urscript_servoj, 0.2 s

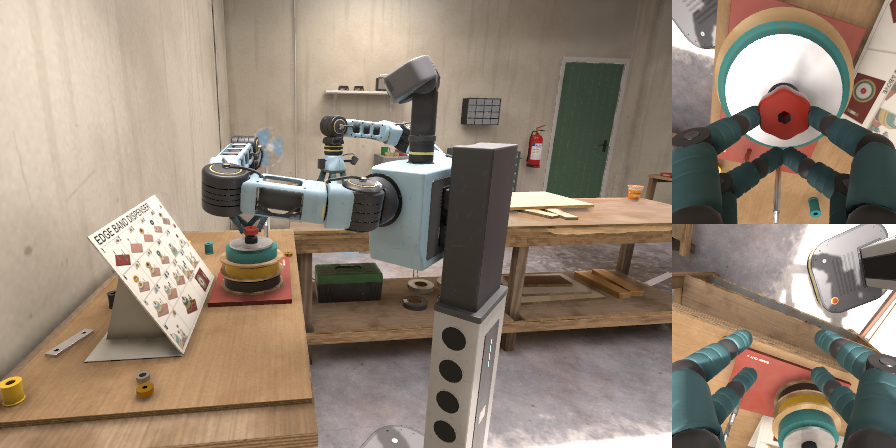R joints 118 36 -94 108 -64 95 94, 401 -94 1071, 0 0 -100, -93 37 0, 50, tips 19 -33 131, 19 33 131, -19 32 131, -19 -33 131. L joints 99 47 -85 99 -82 101 114, 477 193 1015, -1 0 -100, 50 86 -1, 30, tips 19 23 130, 19 -23 130, -19 -6 124, -19 5 124. Torso joints 654. Base. Camera -389 917 1322, 59 -77 -26, -79 -61 2
servoj([2.0628, 0.6280, -1.6376, 1.8812, -1.1251, 1.6604, 1.6386]) # right
rq_move(141) # right
set_thumb([0.019, -0.033, 0.131]) # right
set_index([0.019, 0.033, 0.131]) # right
set_middle([-0.019, 0.032, 0.131]) # right
set_ring([-0.019, -0.033, 0.131]) # right
servoj([1.7248, 0.8170, -1.4750, 1.7356, -1.4268, 1.7564, 1.9818]) # left
rq_move(187) # left
set_thumb([0.019, 0.023, 0.130]) # left
set_index([0.019, -0.023, 0.130]) # left
set_middle([-0.019, -0.006, 0.124]) # left
set_ring([-0.019, 0.005, 0.124]) # left
set_torso([0.654])
set_base([0.000, 0.000, 0.0000])

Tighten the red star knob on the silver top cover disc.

servoj([2.0632, 0.6285, -1.6374, 1.8827, -1.1250, 1.6602, 1.6394]) # right
set_middle([-0.019, 0.033, 0.131]) # right
set_ring([-0.019, -0.032, 0.131]) # right
servoj([1.7030, 0.8127, -1.4430, 1.7708, -1.4312, 1.7735, 1.4340]) # left
rq_move(220) # left
set_thumb([0.019, -0.001, 0.121]) # left
set_index([0.019, 0.012, 0.113]) # left
set_middle([-0.019, 0.009, 0.117]) # left
set_ring([-0.019, -0.010, 0.117]) # left
set_base([0.000, 0.000, -0.0001])
